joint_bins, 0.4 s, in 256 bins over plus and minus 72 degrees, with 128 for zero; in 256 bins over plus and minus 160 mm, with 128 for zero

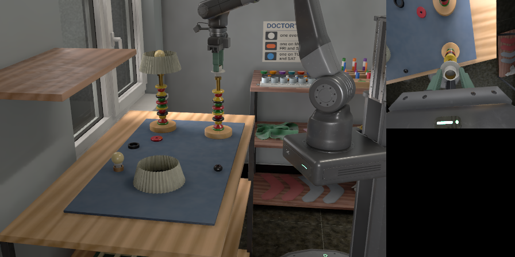R joints 49 28 82 0 71 166, 321 -405 286, -1 0 -100, -58 -82 0, 41. Torso joints 454. Base. Camera 838 1338 699, -22 -91 -34, -97 24 -2

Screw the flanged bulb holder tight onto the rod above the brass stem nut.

128 128 128 128 128 87 95 128 128 128 128
